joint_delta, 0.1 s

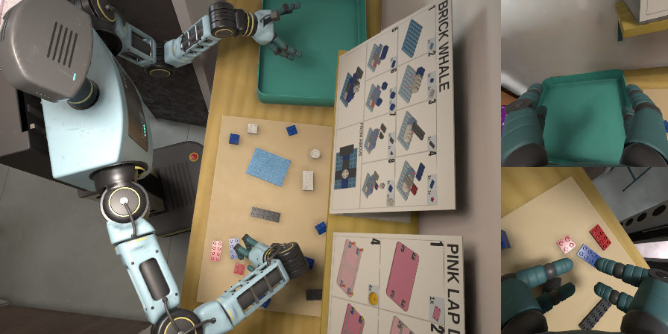R joints 74 86 -97 104 -80 93 77, 282 -413 92, -49 14 -86, -40 84 36, 24, tips 19 -21 109, 19 20 109, -19 20 109, -19 -20 109. L joints 17 3 -14 125 -4 -79 82, 577 154 277, 88 -7 -47, -22 -93 -28, 112, tips 19 66 131, 19 -66 131, -19 -66 131, -19 66 131. Torso joints 731. Base. Camera 308 -390 1147, 5 22 -97, 96 -27 -1

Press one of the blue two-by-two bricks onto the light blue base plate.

R485509496480374510443501t500500500i500500500m500500500r500500500 B500500500
